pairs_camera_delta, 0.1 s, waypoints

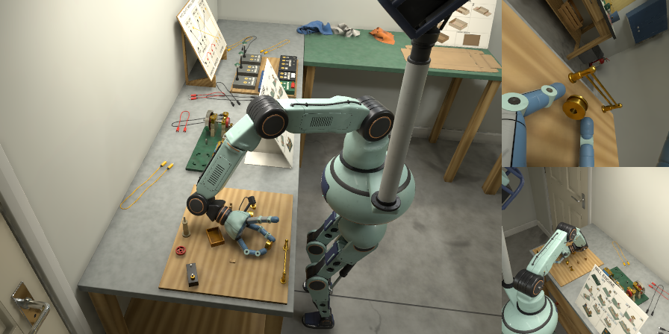R 56 237 1204, 86 50 -13, -24 16 -96, 103, tips 0 -36 147, 98 56 127, -24 16 141. Base. Camera 1853, 3 -76 -65

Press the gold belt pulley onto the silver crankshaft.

position x=+1 y=+2 z=+2 rotation rx=-0.3 ry=-0.1 rz=+0.1 grip=+4 thumb thumb_x=+0 thumb_y=-3 thumb_z=+3 index index_x=+0 index_y=+0 index_z=+0 middle middle_x=-1 middle_y=+0 middle_z=+0 | base forward=-1 left=+0 turn_left=+0.0
